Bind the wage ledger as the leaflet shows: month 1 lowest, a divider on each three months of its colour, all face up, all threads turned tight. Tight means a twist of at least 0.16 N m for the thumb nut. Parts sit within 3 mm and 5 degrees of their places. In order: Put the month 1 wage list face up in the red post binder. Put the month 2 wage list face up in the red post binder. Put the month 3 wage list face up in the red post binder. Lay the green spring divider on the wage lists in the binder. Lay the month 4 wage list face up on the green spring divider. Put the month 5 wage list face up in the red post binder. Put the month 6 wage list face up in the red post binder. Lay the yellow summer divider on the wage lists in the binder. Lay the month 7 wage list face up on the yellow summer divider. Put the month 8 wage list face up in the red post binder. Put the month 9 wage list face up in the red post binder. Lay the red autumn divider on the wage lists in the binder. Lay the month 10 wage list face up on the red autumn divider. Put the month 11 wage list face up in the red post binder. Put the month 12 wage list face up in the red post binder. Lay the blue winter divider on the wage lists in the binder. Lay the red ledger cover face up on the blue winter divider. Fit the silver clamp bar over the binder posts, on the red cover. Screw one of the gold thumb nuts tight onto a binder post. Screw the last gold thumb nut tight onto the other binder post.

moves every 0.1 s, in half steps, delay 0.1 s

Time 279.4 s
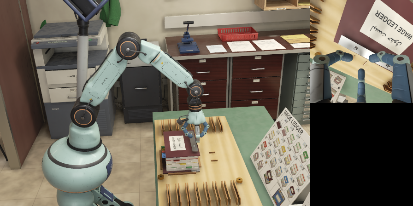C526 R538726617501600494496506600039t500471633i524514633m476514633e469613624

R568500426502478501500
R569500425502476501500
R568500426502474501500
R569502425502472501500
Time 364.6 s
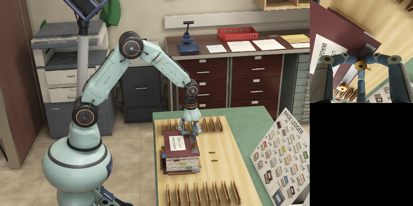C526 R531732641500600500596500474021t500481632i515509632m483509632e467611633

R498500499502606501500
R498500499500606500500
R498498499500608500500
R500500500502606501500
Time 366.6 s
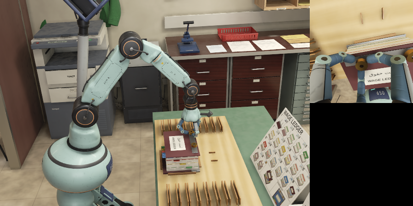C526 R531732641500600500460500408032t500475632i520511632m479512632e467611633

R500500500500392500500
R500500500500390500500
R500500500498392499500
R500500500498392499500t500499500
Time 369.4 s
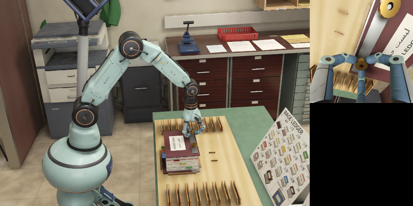C526 R531732641500600500401500516024t500480633i518510633m483510633e467611633

hold
Rt500503498i494497496m506497496
R500500500500504500500i495497497m505497497
R500500500500522500500
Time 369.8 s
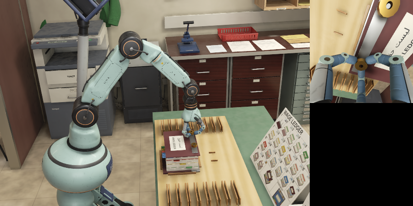C526 R531732641500600500401500516022t500480631i517510632m484509632e467611633

R500498500500546500500
R500498500500576500500
R501500498502596501500
R501500498502604501500t500504498i493497496m506496496
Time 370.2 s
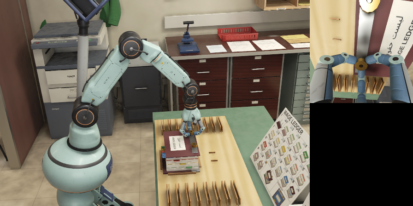C526 R531732641500600500423500564022t500480632i517509632m484510632e467611633

R500498500500608500500i492496496m507495496
R500498500500608500500t500505498i491496495m508494495
R501500498502610501500
R501500498502608501500t500505497
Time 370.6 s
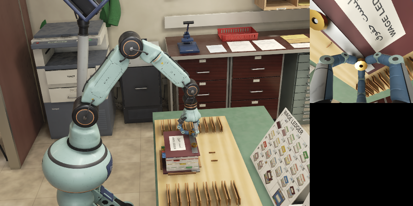C526 R531732641500600500483500599022t500481632i517509632m484510632e467612633

R501500498500608500500
R500500500500608500500
R500498500502608501500
R501500498502608501500
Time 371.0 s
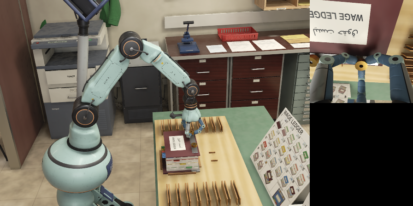C526 R531733641500600500568500574022t500481631i517509632m484510632e467612633

R501500498500608500500
R500498500501608498500
R500498500503610499500
R498500499502608501500
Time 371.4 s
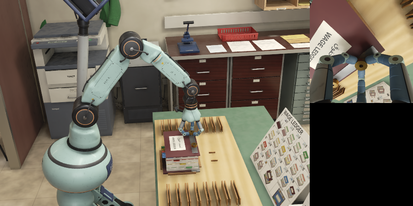C526 R531733641500600500600500501022t500481631i517509632m484509632e467612633

R498500499502608501500
R500498500500608500500
R500498500500610500500
R500500500500608500500
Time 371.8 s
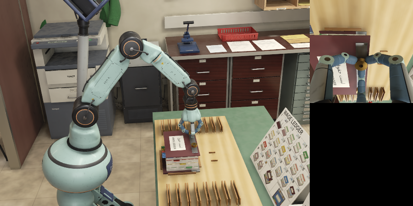C526 R531733641500600500569500428022t500481631i517509632m484509632e467612633

R500500500503608499500
R500498500503606499500
R500498500500606500500
R500500500500610500500
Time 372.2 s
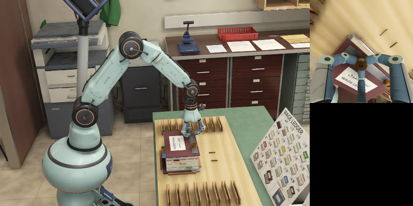C526 R531733641500600501506501400022t500481632i517509632m484509632e467612633

R500500500500610500500
R500498500502608501500
R502500501502604501500
R502500501500588500500t500504498i492496495m507494494
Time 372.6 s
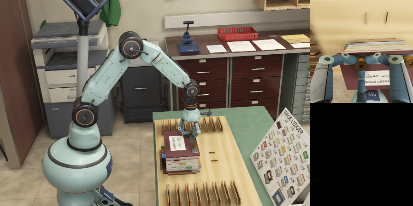C526 R531733641500600501432500427022t500481631i517509632m484509632e467612633

R500498500500566500500i494497497m506495496
R502498501500534500500t500501500i498499499m502498499
R502500501500504500500t500499500i501501500m499501500
R500500500500474500500t500497500i503502500m498502500
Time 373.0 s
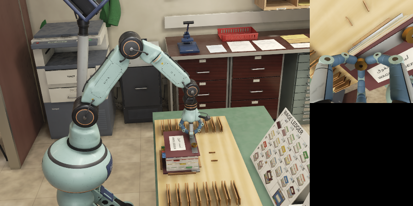C526 R531733641500600500409500459023t500480632i517509632m484510632e467612633

R500500500500448500500t500495500i503502500m497502500
R500500500498420499500
R500500500498400499500t500498500m498501500
R500500500500394500500i501501500m498501500
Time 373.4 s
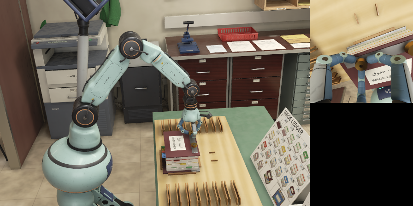C526 R531733641500600500437500422030t500476632i520511632m481512632e467611633

R500500500500394500500i501501500
R500500500498392499500
R500500500498392499500
R500500500500392500500t500499501
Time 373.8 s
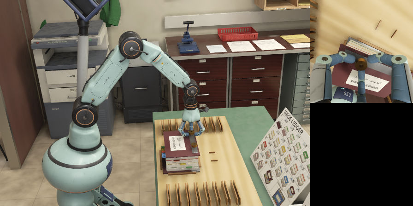C526 R531733641500600500512500401032t500476632i521512632m479512632e467611633

R500500500500392500500
R500500500498392499500m499500500
R500500500498390499500
R500500500500392500500
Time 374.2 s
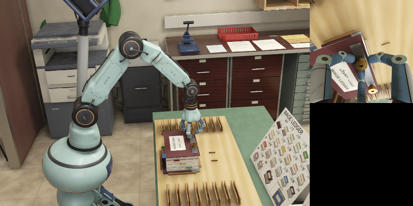C526 R531733641500600500581500441033t500475633i521512632m479512632e467611633

R500500500500392500500
R500500500498392499500
R500500500498392499500
R500500500497392501500
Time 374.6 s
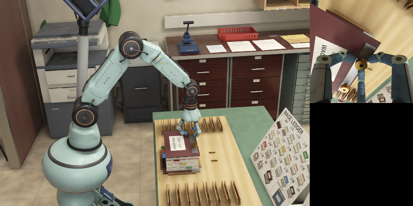C526 R531733641500600500598500518034t500475633i521512632m478512632e467611633

R500500500497392501500
R500500500500392500500
R500500500500392500500
R500500500498392499500
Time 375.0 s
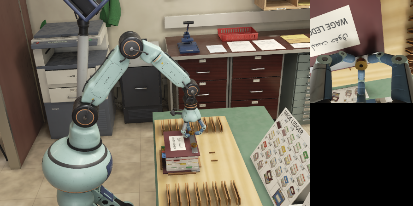C526 R531733641500600500554500584034t500475633i521512632m478512632e467612633

R500500500498392499500
R500500500500392500500
R500500500500392500500
R500500500498392499500
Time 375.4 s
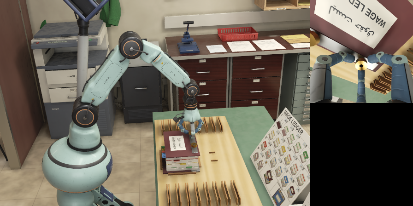C526 R531733641500600501477499597034t500475633i521512632m478512632e467612633

R500500500498392499500
R500500500498392499500
R500500500500396500500t500506500i496498501m504498501
R500500500500414500500
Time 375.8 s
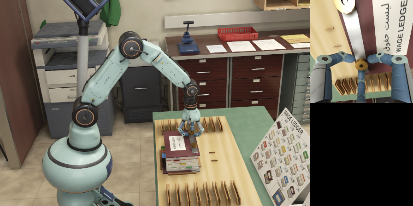C526 R531733641500600500413500549034t500475633i521512632m478512632e467612633

R500500500498436499500i496497500m504498500
R500500500498466499500t500504500i496497500m505497500
R500500500500492500500t500500498i498498498m502499498
Rt500502497i495497496m505497496
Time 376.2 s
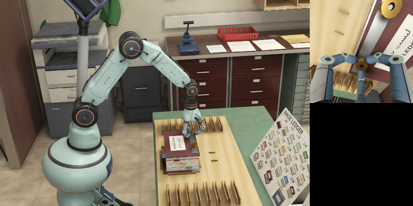C526 R531733641500600500401500512024t500480633i517510633m483510633e467612633

Rt500503496i493496495m506496495
Ri494497496
Rt500504498i494496497m506497497
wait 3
R500496500
hold
hold
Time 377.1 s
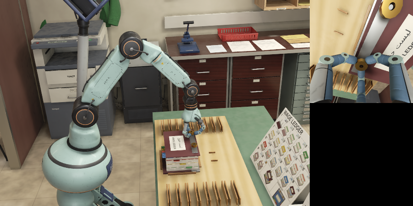C526 R531733641500600500401500513022t500480632i516509632m483509632e467612633

R502498501500522500500t500505498i493496496m507496496
R502498501500550500500
R502498501502576501500i492496495m507495496
R502498501502596501500t500505497i491496494m508494495
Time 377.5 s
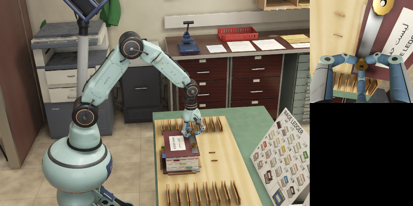C526 R531733641500600500411500545022t500481632i517508632m484510632e467612633

R502498501500608500500t500506497i489496494m508493494
R502498501500610500500
R502498501500608500500
R502498501502610501500
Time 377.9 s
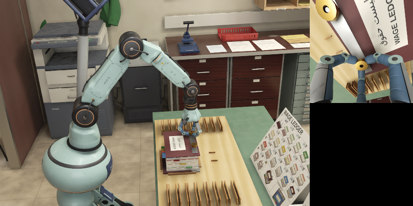C526 R531733641500600500471500596021t500481632i517508632m484509632e467612633

R502498501502608501500
R502498501500608500500
R502498501500608500500
R502498501500608500500
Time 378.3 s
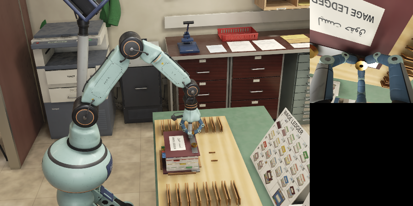C526 R531733641500600500541500591021t500481632i516508632m484509632e467612633

R503498499502610501500
R503498499503610499500
R503498499501610498500
R503498499500610500500
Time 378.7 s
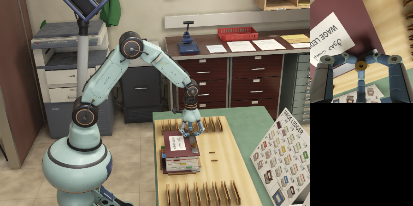C526 R531733641500600500594500533021t500481632i516508632m484509632e467612633

R502498501502610501500
R500498500502608501500
R501498498500610500500
R501498498500608500500
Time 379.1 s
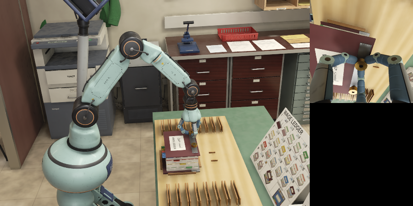C526 R531733641499600500589501453021t500481632i516508632m483509632e467612633

R500498500501610498500
R500498500503608499500
R500498500502608501500
R500498500500608500500
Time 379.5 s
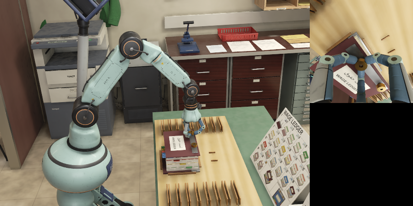C526 R531733641500600501517501401021t500481632i516508632m483509632e467612633

R500498500500610500500
R500498500502608501500
R500498500502610501500
R500498500500604500500
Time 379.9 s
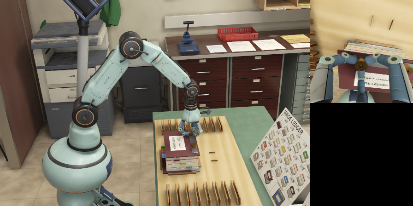C526 R531733641500600501439500421021t500481632i516508632m483509632e467612633

R500498500500586500500
R502498501500564500500t500504497i493498495m507495495
R502498501500534500500t500501499i497499499m502498499
R501498503500504500500t500499500i501500500m499500500
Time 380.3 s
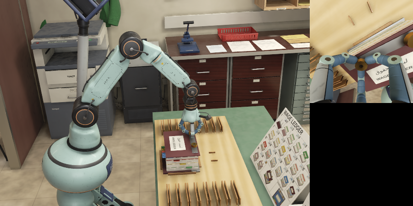C526 R531733641500600500409500458022t500481632i516509632m483509632e467612633

R500498500500474500500t500497500i503501500m497501500
R500498500499448502500t500495500i504502499m496502499
R500500500499422502500t500494500i505503499m496503499
R500502500500402500500t500497500m497503500
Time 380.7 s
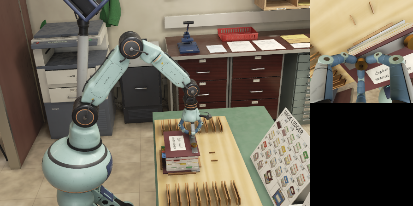C526 R531732641500600500423500436029t500477632i519510632m480511632e467612633

R500500500498392499500i502502500m499501500
R500500500498392499500
R500500500500394500500
R500500500500392500500
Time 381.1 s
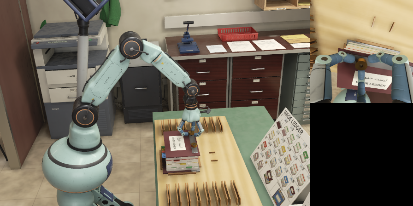C526 R531733641500600500502500400034t500475632i522513632m478512632e467612633

R500500500500390500500
R500500500500392500500
R500500500500394500500
R500500500498392499500
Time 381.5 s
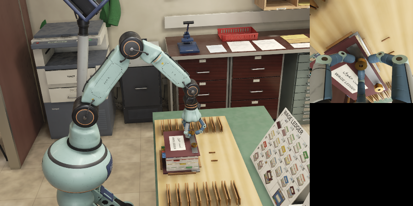C526 R531733641500600500567500426034t500475632i522513632m478512632e467612633

R500500500498392499500
R500500500500392500500
R500500500500394500500
R500500500498392499500
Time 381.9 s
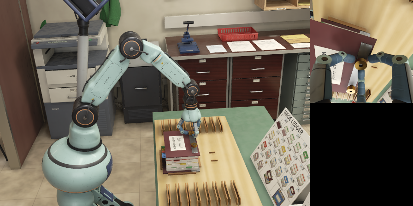C526 R531733641500600500600500498034t500475632i522513632m478512632e467612633

R500500500498392499500
R500500500500392500500
R500500500499392502500
R500500500498392499500
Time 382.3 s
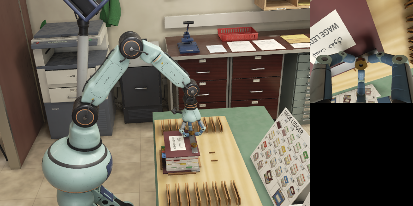C526 R531733641500600501570500571034t500475632i522513632m478512632e467612633

R500500500498392499500
R500500500498392499500
R500500500498392499500
R500500500500392500500
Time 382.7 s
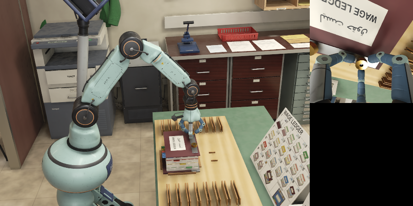C526 R531733641500600500486500599034t500475632i522513632m478512632e467612633

R500500500500392500500
R500500500498390499500
R500500500498390499500
R500500500498396499500t500506500i496498500m504498500
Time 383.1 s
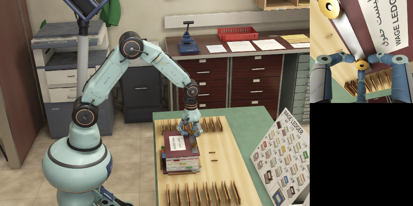C526 R531733641500600500425500566034t500475632i522513632m478512632e467612633

R500500500500414500500
R500500500500434500500
R500500500500466500500t500503500i496497500m504498500
Rt500498500i496497500m504498500
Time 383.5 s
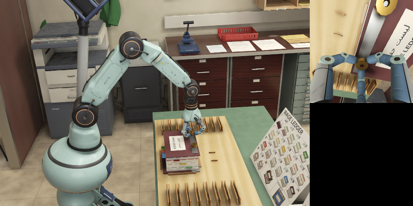C526 R531733641500600500401500514025t500480632i518511632m482511632e467612633

Rt500500499i497498499m503499499
Rt500503497i494496496m506497496
Rt500506496i491495493m509495493
hold
Rt500506498i490495494m509495495
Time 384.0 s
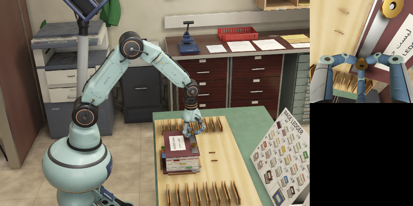C526 R531733641500600500401500513022t500481631i517510632m483509631e467612633

hold
R500498500500512500500
R500498500500534500500m509496495
R500500500500562500500
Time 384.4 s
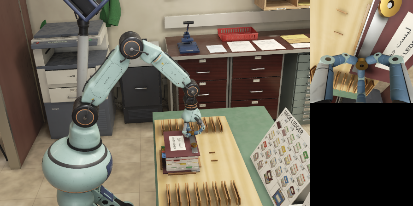C526 R531733641500600500403500524021t500482632i517510632m484509632e467612633

R500500500500590500500
R500500500500604500500
R500500500502608501500
R500500500502608501500
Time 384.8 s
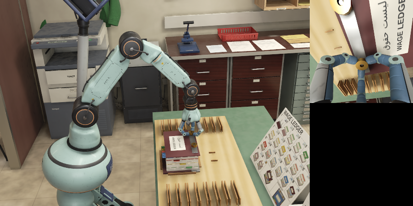C526 R531733641500600500444500583021t500482632i517509632m484509632e467612633

R500500500502610501500
R500500500502610501500
R500500500500610500500
R499500502500608500500
